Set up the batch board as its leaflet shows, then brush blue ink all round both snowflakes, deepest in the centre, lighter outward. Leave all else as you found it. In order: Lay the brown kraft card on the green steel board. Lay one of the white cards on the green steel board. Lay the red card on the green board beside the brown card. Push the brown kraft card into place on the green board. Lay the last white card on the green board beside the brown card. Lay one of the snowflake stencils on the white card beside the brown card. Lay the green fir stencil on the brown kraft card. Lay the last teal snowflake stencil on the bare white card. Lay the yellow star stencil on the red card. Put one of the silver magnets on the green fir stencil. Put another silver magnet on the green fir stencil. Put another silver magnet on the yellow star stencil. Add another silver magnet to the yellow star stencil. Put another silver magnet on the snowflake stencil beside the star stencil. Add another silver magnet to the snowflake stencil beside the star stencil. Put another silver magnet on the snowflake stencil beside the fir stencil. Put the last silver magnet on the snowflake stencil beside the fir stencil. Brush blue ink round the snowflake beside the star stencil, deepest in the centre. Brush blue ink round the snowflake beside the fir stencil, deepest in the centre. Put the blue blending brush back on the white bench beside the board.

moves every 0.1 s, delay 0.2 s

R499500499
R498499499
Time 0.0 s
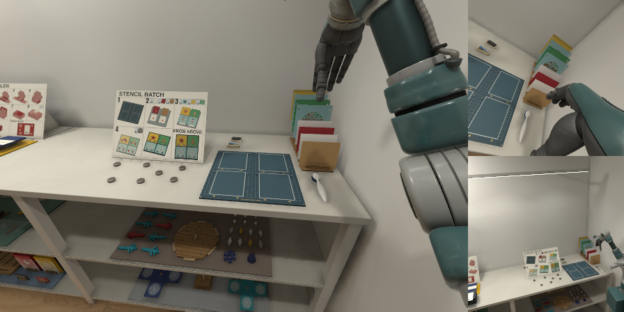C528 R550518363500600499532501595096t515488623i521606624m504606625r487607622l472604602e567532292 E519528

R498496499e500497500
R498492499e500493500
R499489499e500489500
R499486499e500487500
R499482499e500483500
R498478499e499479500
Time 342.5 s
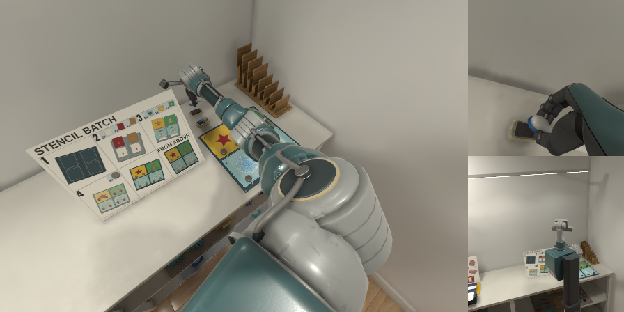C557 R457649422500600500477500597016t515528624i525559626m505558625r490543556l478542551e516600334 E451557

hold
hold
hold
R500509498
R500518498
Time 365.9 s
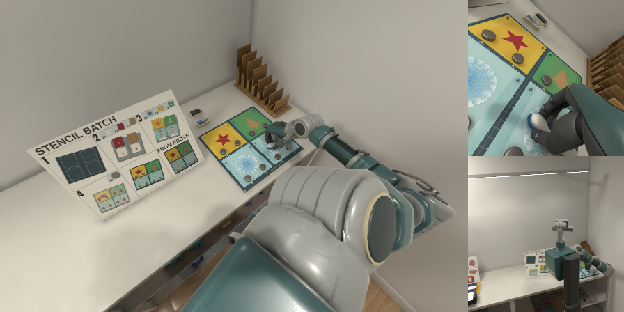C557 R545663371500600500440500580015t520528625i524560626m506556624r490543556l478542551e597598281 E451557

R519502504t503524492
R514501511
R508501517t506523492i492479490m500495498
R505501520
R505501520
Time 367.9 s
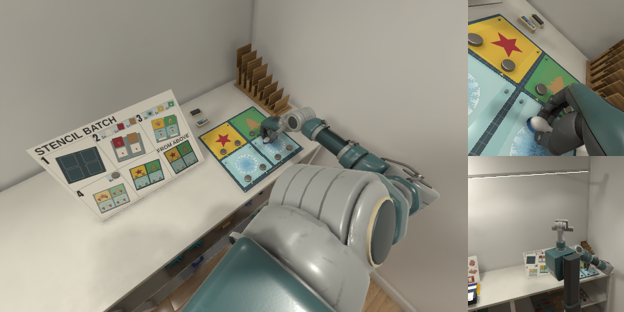C557 R540663378500600500440500580015t514527625i523558626m506556623r490543556l478542551e594599289 E451557

R507501480
R512502483
R515502486i497481492
R519502491
R520502495
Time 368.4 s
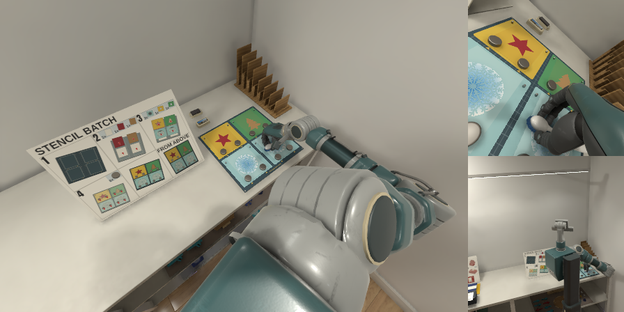C557 R542663369500600501440500580015t515528625i523559626m506556624r490543556l478542551e597599280 E451557

R521502498
R521501501e503497496
R517501507e497506500
R511501513e494508507
R505501518t505521493i495483493m500496498
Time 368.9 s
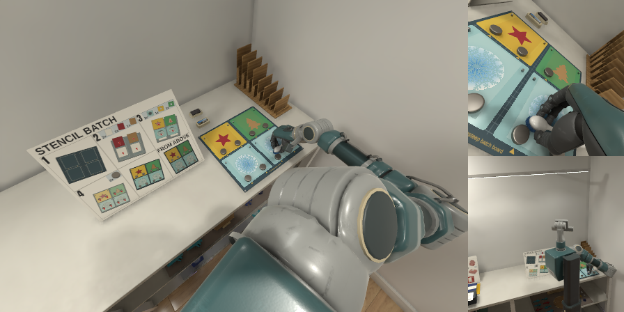C557 R551663367500600500440500580014t515528625i525558626m506556624r490543556l478542551e600595276 E451557

R502501519t505524492i495482492m500495497
R500501513t505525491
Rt503525492
Rt502522493i498483493m500497499
R499501500t502524492
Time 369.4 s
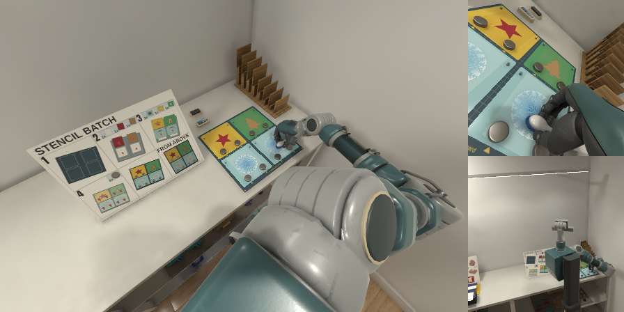C557 R554663374500600500440500580014t517528625i522558626m506555623r490543556l478542551e597597281 E451557

Rt502525491i498482492m500496498
R499496500500499500500
R499487500
R499483501500495500500t503521493i498484493m499496498
R499488501500490500500t503517496i498486495m499498500
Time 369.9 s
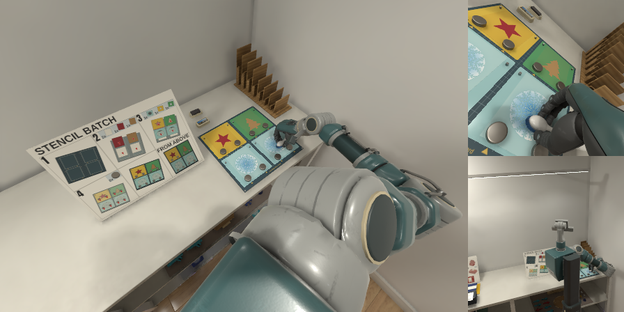C557 R555663374500600500439500579014t516528624i523558626m506556623r490543556l478542551e597597281 E451557

R499496501500485500500
R500499502500484500500i497487495m500497499
R499500502500484500500t504517495
R499500502500484500500
R499499501500484500500
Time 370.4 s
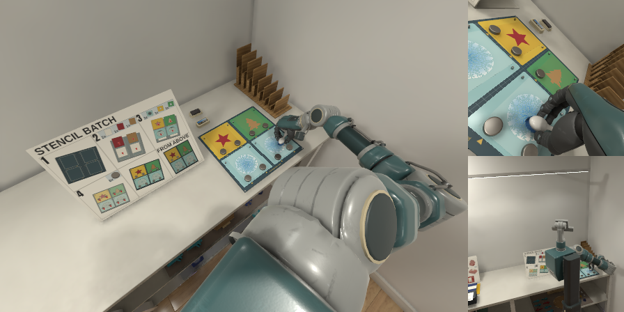C557 R555658374500600500426500567015t515528625i524558626m506556624r490543556l478542551e599594284 E451557

R500499501500484500500
R500500501500485500500
R500500501500485500500
R500500501500484500500
R500499501500484500500
